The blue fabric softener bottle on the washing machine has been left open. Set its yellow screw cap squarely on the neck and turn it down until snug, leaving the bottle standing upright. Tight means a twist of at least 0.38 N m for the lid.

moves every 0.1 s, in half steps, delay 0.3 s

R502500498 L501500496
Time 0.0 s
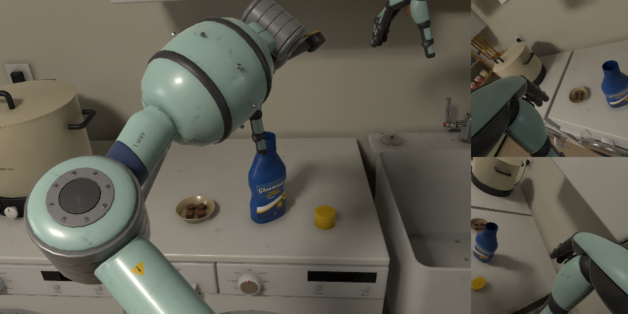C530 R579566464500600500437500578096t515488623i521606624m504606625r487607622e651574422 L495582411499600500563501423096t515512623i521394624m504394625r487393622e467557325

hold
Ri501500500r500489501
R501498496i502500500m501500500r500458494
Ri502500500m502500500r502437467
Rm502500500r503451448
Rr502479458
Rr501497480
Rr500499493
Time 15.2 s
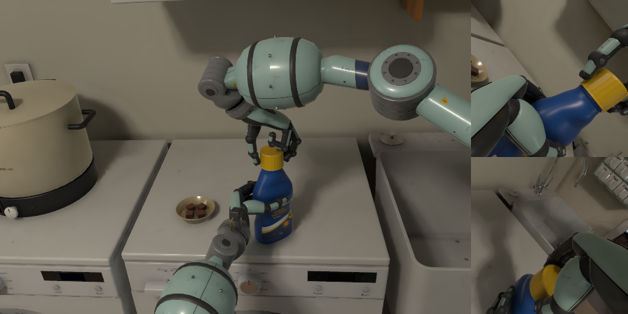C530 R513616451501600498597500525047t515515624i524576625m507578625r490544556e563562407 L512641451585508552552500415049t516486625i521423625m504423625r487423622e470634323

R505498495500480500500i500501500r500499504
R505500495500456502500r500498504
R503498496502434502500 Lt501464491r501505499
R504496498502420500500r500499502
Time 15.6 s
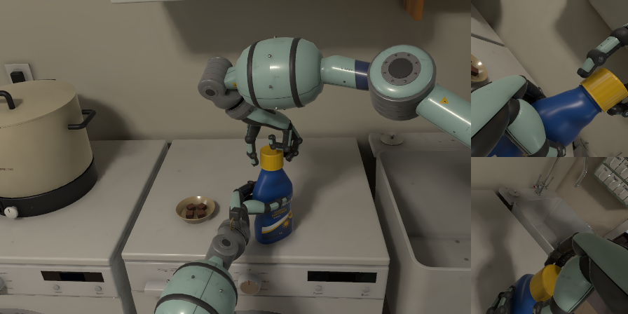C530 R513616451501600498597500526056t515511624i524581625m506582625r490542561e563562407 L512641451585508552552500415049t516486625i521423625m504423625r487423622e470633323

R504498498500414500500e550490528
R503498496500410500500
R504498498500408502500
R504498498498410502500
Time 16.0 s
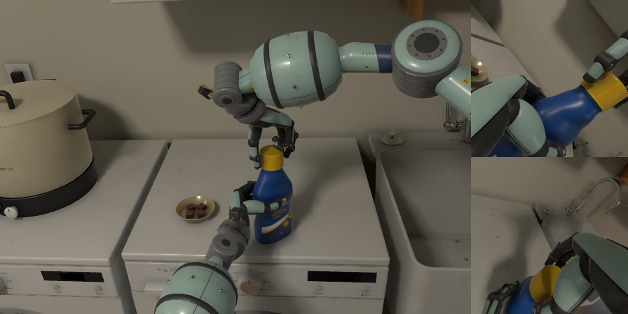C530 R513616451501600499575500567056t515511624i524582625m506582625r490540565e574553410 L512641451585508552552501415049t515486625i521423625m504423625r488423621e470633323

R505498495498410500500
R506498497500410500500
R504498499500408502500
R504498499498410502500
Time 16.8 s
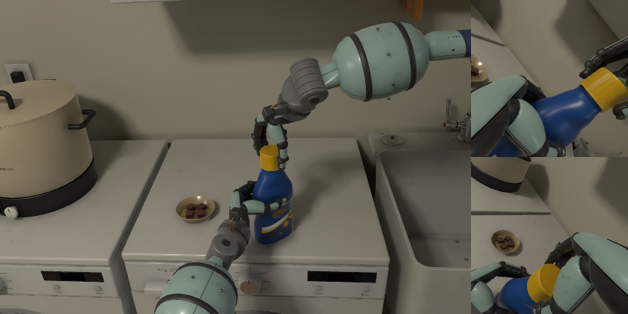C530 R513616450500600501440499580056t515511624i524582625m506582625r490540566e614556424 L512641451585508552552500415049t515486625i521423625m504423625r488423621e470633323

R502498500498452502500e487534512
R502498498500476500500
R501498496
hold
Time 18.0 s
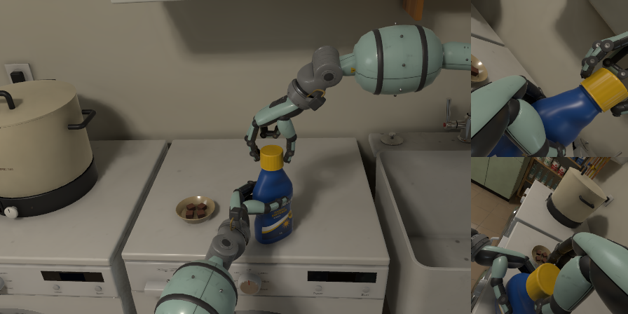C530 R513615451500600501406499534046t515516624i524577625m506576625r490540566e619564427 L512641451585508552552500415049t515486625i521423625m504423625r488423621e470633323

Rt502525495i499487498m500489496r500500497
Rt503535490i498482496m500483494
R504498498500508500500r500500497
R504498498500528500500t503534490i498481496m500483495r500500497
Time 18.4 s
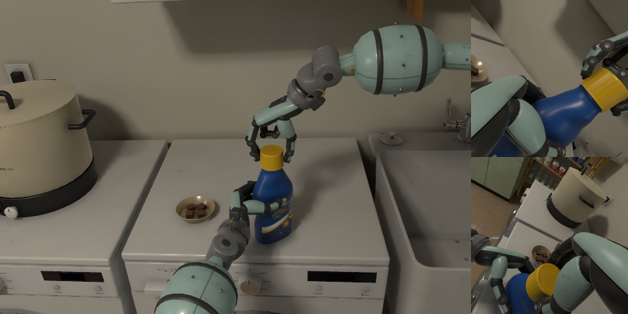C530 R513615451500600501406499534044t515516624i524576625m506574625r490540566e619564427 L512641451585508552552500415049t515486625i521423625m504423625r488423621e470633323

R503498496500550500500
R503500496500566500500r500500497
R503500496500572500500e447488495
R501500496500580500500t505534490m499483494r500501497
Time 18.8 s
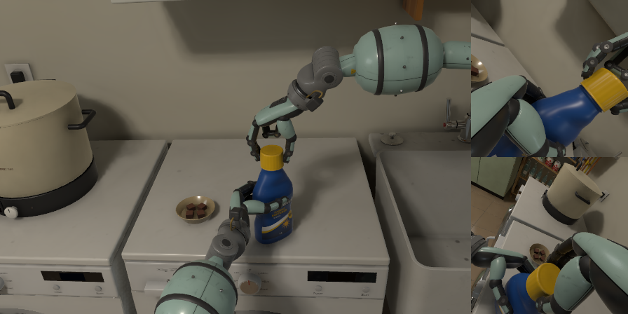C530 R513616451500600500410500543041t514519624i524576625m507573625r490540562e619562426 L512641451585508552552500415049t515486625i521423625m504423625r488423621e470633323

R501500496500586500500
R501500494500588500500
R501500494500590500500r500501499
R501500496500590500500
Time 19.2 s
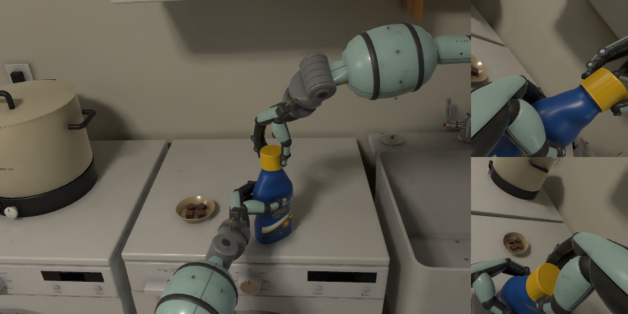C530 R513616451500600500445500584041t514518624i524575625m507573625r490540559e612556424 L512641451585508552552500415049t515486625i521423625m504423625r488423621e470634323

R499500496500590500500
R499500494500588500500r500501499e393518469
R499500494500588500500
R501498496500576500500t506535489r500501499 Lt502464490m500510498
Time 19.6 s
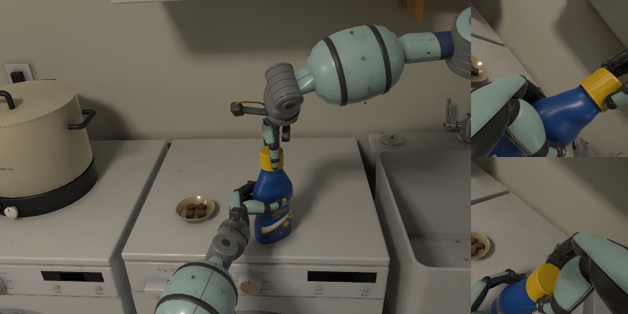C530 R514616450499600500511500599041t514518624i524575625m506573625r490542557e595553419 L512641451585508552552500415049t515486625i521423625m504423625r488423621e470634323

R503500496500564500500
R503500494500556500500t511534489
R505498493500554500500
R507500493500556500500t514534490m498482494
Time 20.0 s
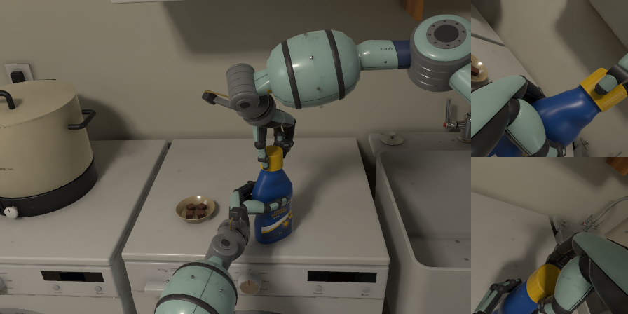C530 R513616450500600500568500574040t511518624i524574625m507573625r490543556e579555414 L512641451585508552552500415049t515486624i521423625m504422625r488423621e470634323

R507500493500554500500t516534490e431546468
R505500493500536500500t518535490e444538471
Rt520535489
hold
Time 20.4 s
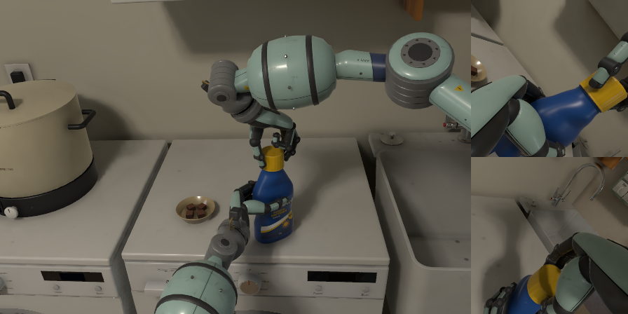C530 R513616450500600501592500540040t507519624i525573625m507574625r490543556e570560411 L512641451586508551551500414049t515486624i521423625m504422626r488423622e471634323

Rt521535489
Rt514529493i497487497m498485495 L500498498t503471494i499516497m500509498r500504499
Rt507511499i499495499m499494499 Lt501489499i499506499m500503499r500502500
Rt499500500i500501500m501500500 Lt500501500i500499500m500499500r500499500
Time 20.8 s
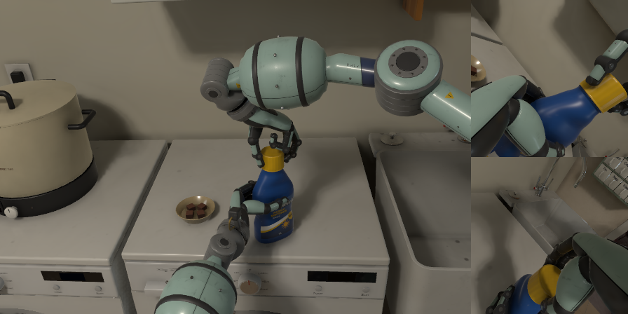C530 R513616450500600501597500526040t507519624i525573625m507574625r490543556e566561409 L512641451586508550550500414049t515486624i521423625m504422626r488423622e471634323

Rt500499500m500501500
Rm500501500 Li500499500m500499500r500499500
Rt501500500i500501500m500501500 Lt499500500i500499500m500499500r500499500
Rt501498500i500502500m500502500 Lt499501500i500497500m500497500r500497500
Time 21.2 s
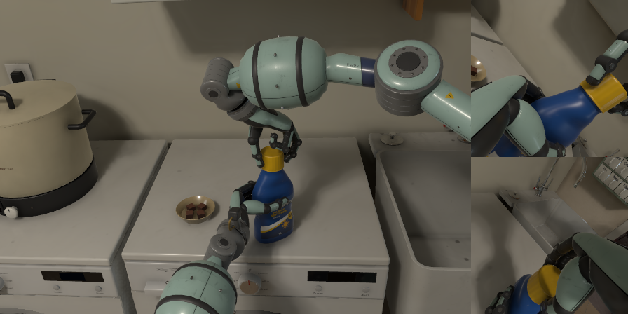C530 R513616450500600501597500526042t506517624i526574625m507575626r490543556e566561409 L512641451586508551551500414051t515488624i521422625m504421626r488422622e471634323

Rt503494500i499506500m500506500r500499502 Lt499505500i500494500m500494500r500494500
Rt505492500i498510500m499508500r500498506 Lt500507500i500492500m500492500r500491500
Rt506492501i498510500m499509500r500498508 Lt500508500i500490500m500491499r500490500
Rt504496501i499505500r500498506 Lt501506500i500492500m500492499r500491500
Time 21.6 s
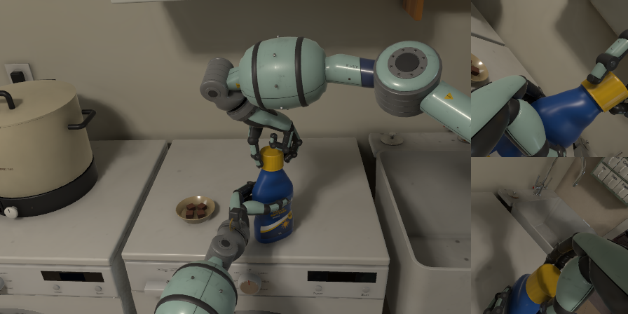C530 R513616449500600500597500525045t507516624i526576625m507576626r490543556e566562409 L512642451585508552552500415055t515490624i521420626m504420626r488420622e470634323

Rt503499500m500502500r500499504 Lr500495500
Lm500498500
Rr500500502
R505496495t501498500i500501500m500501500 Lt500501500i500499500m500499500r500499500
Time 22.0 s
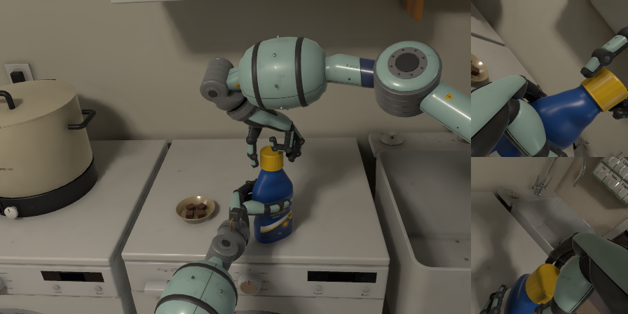C530 R513616449500600500597500525064t513507625i524586626m506586626r490540563e566562409 L512642451585508552552500415074t515498624i521409626m504409625r488409622e470634323

R505480495t501495500i500505500m500505500e469514480 L490492487t500504500i500495500m500496500r500495500
R507460493t500494500i500506500m500506500e468498470 L475488479t500507500i500492500m500492500r500492500
R512438486500494500500e480484472 L459486467t500510499i500490499m500490500r500491500
R520426479500486500500e497472480 L449484460t500509499i500492499m500491500r500492500
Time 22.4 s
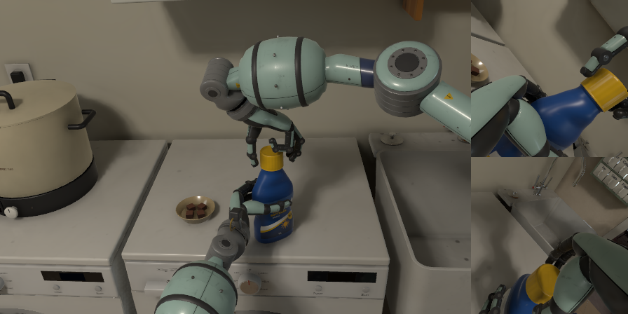C530 R513616450500600500597500525064t515508624i524587626m506586626r490540566e566562409 L512641451585508552552500415078t515500624i521407626m504407625r488407622e470634323

R531442472500478500500t500499500e521462491 L442482459r500494499
R538466465500470500500 L445484461
R542478464500468500500 L447486461
R540480463498468500500 L445486461
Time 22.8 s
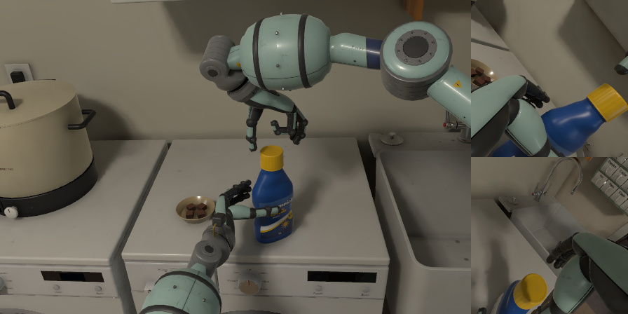C530 R515604448500600500595500530075t515502624i524592626m506592626r490540566e568552404 L503640445585509552552500415096t515510623i521395625m504396625r488396622e465633317

R532484466498474500500 L451486466
R523488475500482500500 L466490474
R514494484500490500500 L484492484
hold
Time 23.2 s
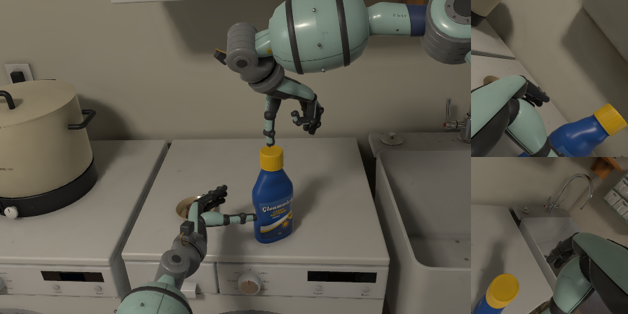C530 R523598440500600500586500552076t515501624i524592626m506592626r490540566e582539405 L490637437585509552552500415096t515512623i521396625m504394625r488393621e460634308

hold
L502496500
L502496498
hold
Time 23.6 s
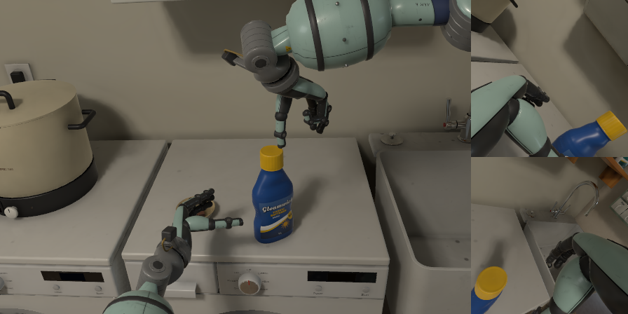C530 R526596437499600501580500559076t515501624i524592626m506592626r490540566e588536405 L485636434585509552552500415096t515512623i521396625m504394625r488393621e458634304

hold
hold
hold
hold
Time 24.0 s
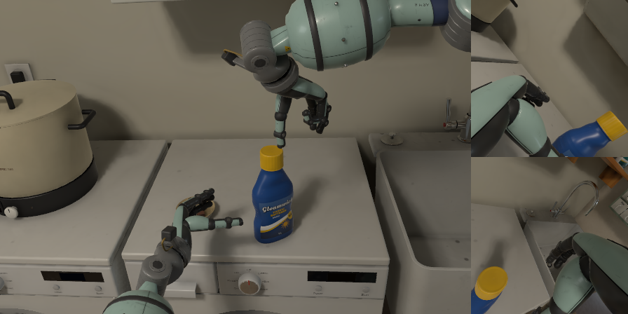C530 R525596437500600500581500559076t515501624i524592626m506592626r490540566e587536405 L484636434585508552552500415096t515512623i521396625m504394625r488393621e458634304

hold
hold
hold
hold
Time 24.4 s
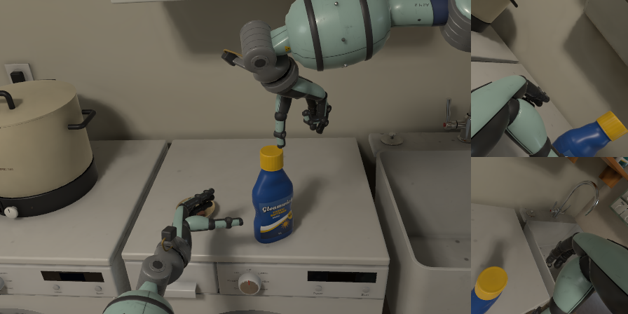C530 R525596437500600500581500559076t515501624i524592626m506592626r490540566e587536405 L484636434585508552552500415096t515512623i521396625m504394625r488393621e458634304

hold
hold
hold
hold
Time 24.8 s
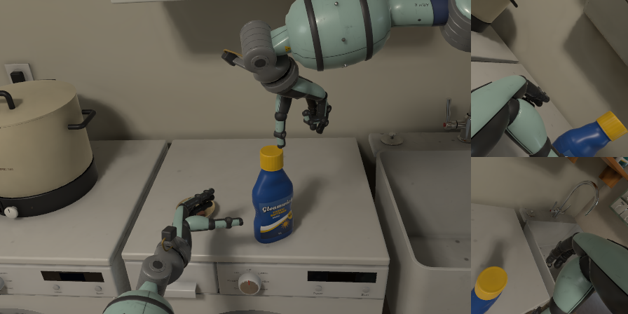C530 R525596437500600500581500559076t515501624i524592626m506592626r490540566e587536405 L484636434585508552552500415096t515512623i521396625m504394625r488393621e458634304

hold
hold
hold
hold
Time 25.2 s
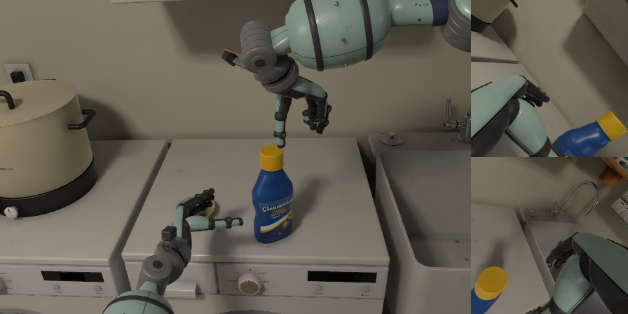C530 R525596437500600500581500559076t515501624i524592626m506592626r490540566e587536405 L484636434585508552552500415096t515512623i521396625m504394625r488393621e458634304

hold
hold
hold
hold
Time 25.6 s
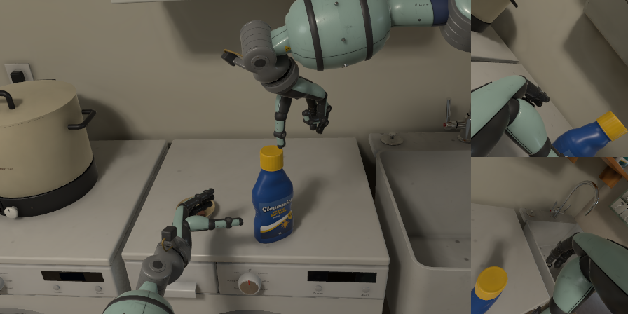C530 R525596437500600500581500559076t515501624i524592626m506592626r490540566e587536405 L484636434585508552552500415096t515512623i521396625m504394625r488393621e458634304

hold
hold
hold
hold
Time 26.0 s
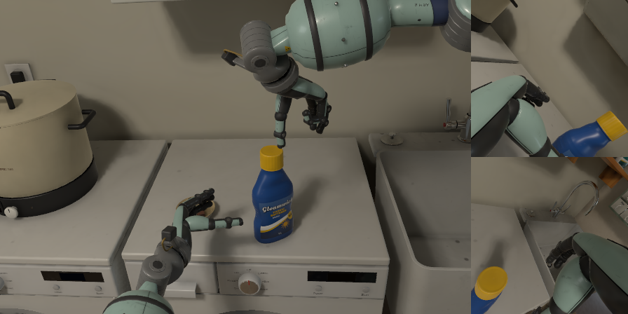C530 R525596437500600500581500559076t515501624i524592626m506592626r490540566e587536405 L484636434585508552552500415096t515512623i521396625m504394625r488393621e458634304

done
